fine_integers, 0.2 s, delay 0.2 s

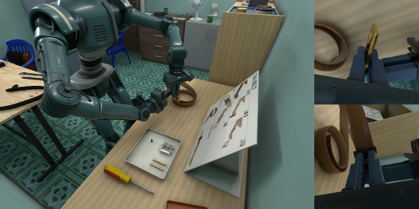R 456 -28 121, 28 96 -1, 1 1 100, 8. L 487 -33 120, 0 2 -100, -68 -73 -1, 8. Base. Camera 650 -655 568, -30 72 -63, 92 38 -1
45611,-2805,12061,3002,20870,20622,824,48710,-3306,12011,-29085,11374,150,824,0,0,0

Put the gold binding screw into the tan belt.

45662,-2717,12094,2933,20797,20644,699,48692,-3354,12002,-29096,11353,150,24,1,4,0
